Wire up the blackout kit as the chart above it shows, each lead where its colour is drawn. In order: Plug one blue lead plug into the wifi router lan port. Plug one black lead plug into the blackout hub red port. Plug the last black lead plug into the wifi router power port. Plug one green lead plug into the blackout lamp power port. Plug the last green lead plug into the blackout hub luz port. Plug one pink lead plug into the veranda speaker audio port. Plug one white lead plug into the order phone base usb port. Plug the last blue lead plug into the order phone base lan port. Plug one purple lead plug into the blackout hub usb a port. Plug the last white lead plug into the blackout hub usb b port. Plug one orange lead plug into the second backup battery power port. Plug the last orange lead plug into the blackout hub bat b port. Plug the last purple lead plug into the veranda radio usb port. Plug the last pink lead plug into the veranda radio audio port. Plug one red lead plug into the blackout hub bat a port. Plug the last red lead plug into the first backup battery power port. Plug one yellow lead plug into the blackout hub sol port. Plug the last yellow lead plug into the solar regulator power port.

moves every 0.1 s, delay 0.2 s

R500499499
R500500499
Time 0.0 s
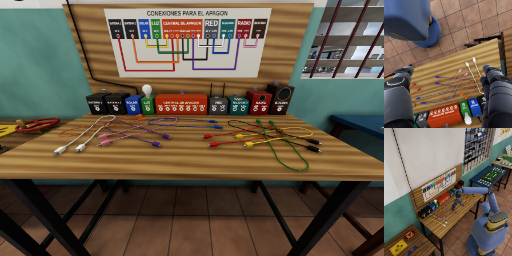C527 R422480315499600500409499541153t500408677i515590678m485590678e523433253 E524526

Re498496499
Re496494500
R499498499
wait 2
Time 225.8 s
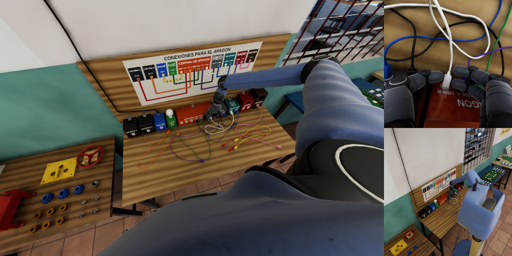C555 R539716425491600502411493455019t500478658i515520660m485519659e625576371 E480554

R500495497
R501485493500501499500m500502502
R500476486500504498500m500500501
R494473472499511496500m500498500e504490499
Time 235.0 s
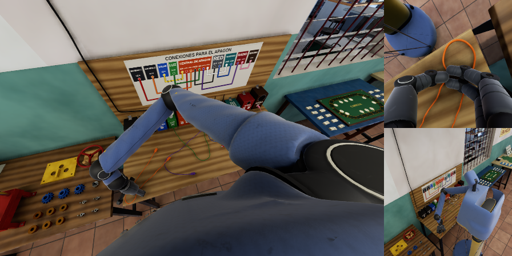C555 R411725287500600500405500532000t500487658i515510659m485510659e477604364 E480554

Rt500495500
hold
hold
hold
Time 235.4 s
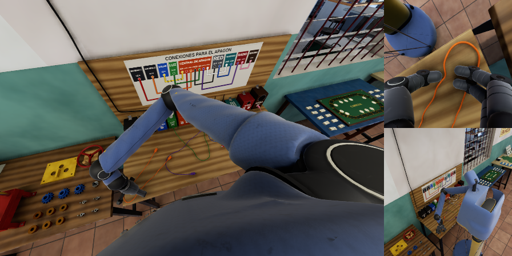C555 R411725287500600500405500532024t500476658i515523660m485522660e477604364 E480554

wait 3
R501492499
R501480500
R504473513
R508474534500499500500
R513480551500498499500e535474531
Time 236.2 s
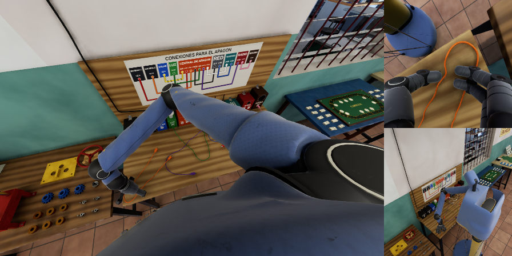C555 R412718289500600500405500532024t500476658i515523660m485522660e479600367 E480554

R516485560500498499500e541473532
R517489561500498500500
R516490561500498500500
R516490560500498500500
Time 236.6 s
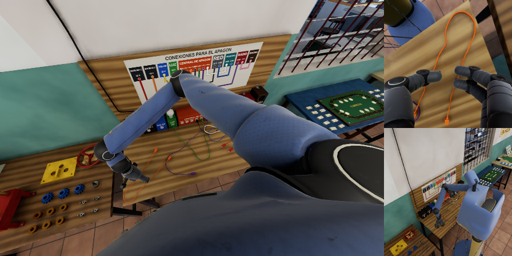C555 R417711310500600500404500529024t500476658i515523660m485522660e495589379 E480554

R515490559500498500500e540480519
R514497558501498500500e536484515
R514509555501498499500e530494510
R512518545502498499500e523503506
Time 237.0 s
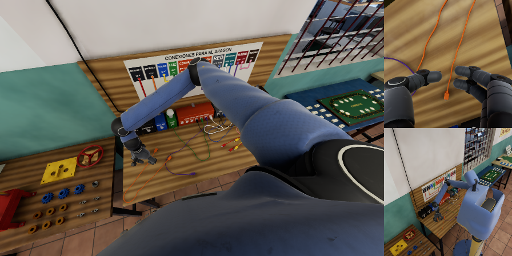C555 R425708339500600500403500526024t500476658i515523660m485523660e512582387 E480554

R508521531e513507502
R503517515502500500500
R501508505
hold
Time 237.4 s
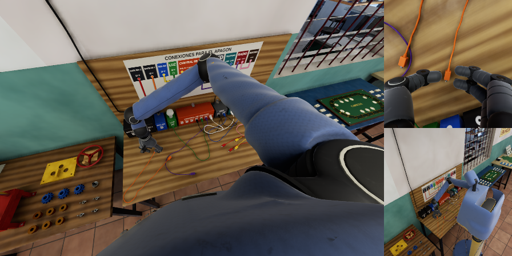C555 R428716354501600502403500524024t500476658i515523660m485522660e518583388 E480554

hold
hold
hold
hold
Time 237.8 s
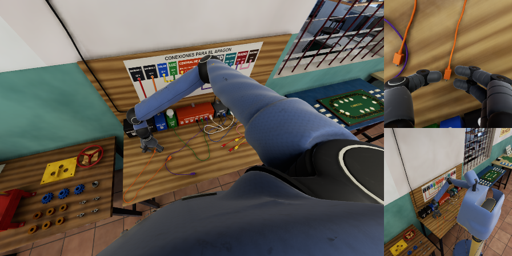C555 R429717354501600502403500524024t500476658i515523660m485522660e518584388 E480554

R499498499
hold
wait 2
R499506499
R498512499
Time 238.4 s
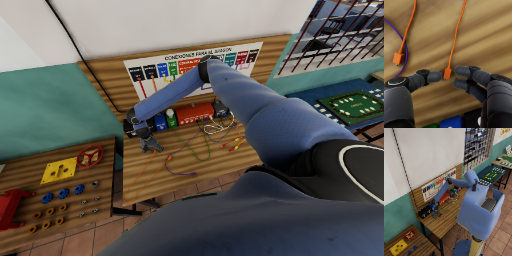C555 R429717354501600502403500524024t500476658i515523660m485522660e518583388 E480554

R499515499
R499514500
R499513499
R499510498
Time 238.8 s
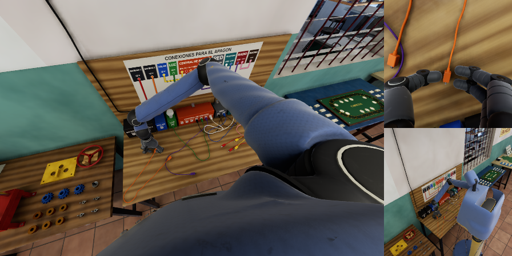C555 R429723354501600502403500524024t500476658i515523660m485522660e517588387 E480554

R500505498
hold
Ri500500502m500500501
hold
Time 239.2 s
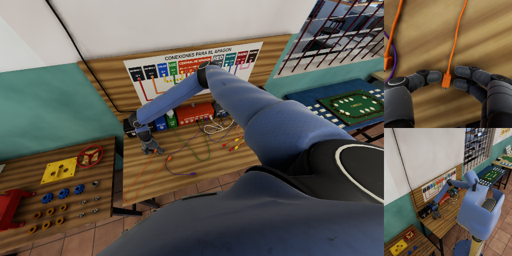C555 R428725355501600502403500524024t500476658i515522659m485522659e517590387 E480554

Rt500504501i500497502m500497501
Rt500505501i500496501m500496501
Ri500496501m500495501
Rt500503500i500496500m500495500
R500502499i500496500m500495500
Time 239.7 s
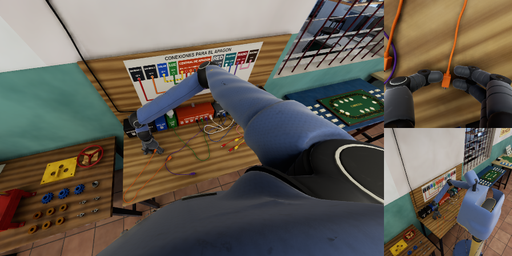C555 R428725355500600502403500524017t500480658i515520659m485519660e517590387 E480554

Rt500503500i500496500m500495500
Rt500498501i500496501m500501501
Ri500496501m500501500
Ri500496501
